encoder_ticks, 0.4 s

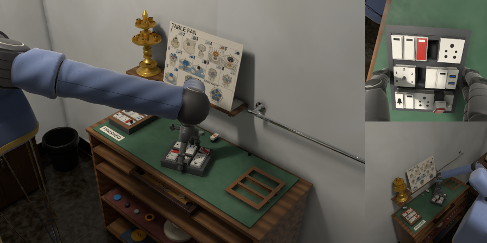R joints 67 49 -94 89 -69 -15 110, 733 -373 45, 0 0 -100, 95 32 0, 152, tips 0 -94 175, 15 91 177, -15 91 177. Torso joints 916. Base. Camera -388 -1335 1238, 62 55 -56, 66 -75 -1
2812,2604,983,3065,1264,1878,3294,152,0,-94,175,15,91,177,-15,91,177,916,0,0,2048

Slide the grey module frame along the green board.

2818,2579,974,3073,1260,1872,3327,147,0,-76,181,15,78,181,-15,78,181,915,0,0,2048
